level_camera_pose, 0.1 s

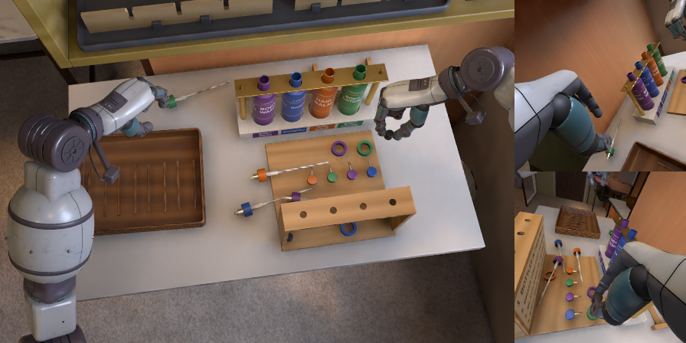R 293 1023 463, -11 96 -24, -94 -2 33, 6, tips 21 37 153, 24 70 155, 9 56 79. L -215 924 455, 18 95 26, -54 32 -78, 20, tips 22 -30 153, 22 -86 154, 9 -54 93. Base. Camera 1195, 0 94 34, 100 0 0
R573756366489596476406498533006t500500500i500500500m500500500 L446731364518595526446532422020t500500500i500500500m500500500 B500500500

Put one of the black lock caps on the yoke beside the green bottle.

R572747377485597479413497549000t503517495i503484494 Lt500500501
